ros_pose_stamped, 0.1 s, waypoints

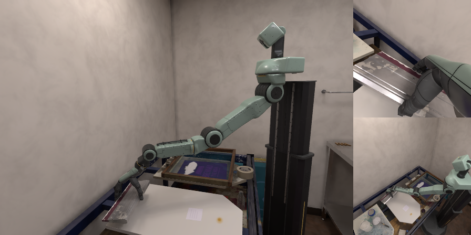R 859 -187 81, 2 13 -99, 81 -58 -6, 115, tips 20 -10 147, 27 125 149, 5 125 149, -16 125 146. Camera 1008 742 671, -42 -89 -19, -90 44 -4
pose: {position: {x: 0.8588, y: -0.1874, z: 0.0814}, orientation: {x: -0.889, y: -0.453, z: -0.041, w: 0.055}}
gripper: {position: 0.1152}
thumb: {thumb_x: 0.0198, thumb_y: -0.0101, thumb_z: 0.1470}
index: {index_x: 0.0272, index_y: 0.1248, index_z: 0.1485}
middle: {middle_x: 0.0050, middle_y: 0.1254, middle_z: 0.1489}
ring: {ring_x: -0.0162, ring_y: 0.1252, ring_z: 0.1459}

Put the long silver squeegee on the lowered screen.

pose: {position: {x: 0.8590, y: -0.1875, z: 0.0949}, orientation: {x: -0.889, y: -0.453, z: -0.040, w: 0.053}}
gripper: {position: 0.1013}
thumb: {thumb_x: 0.0196, thumb_y: 0.0164, thumb_z: 0.1495}
index: {index_x: 0.0269, index_y: 0.1063, index_z: 0.1523}
middle: {middle_x: 0.0051, middle_y: 0.1179, middle_z: 0.1498}
ring: {ring_x: -0.0161, ring_y: 0.1217, ring_z: 0.1467}
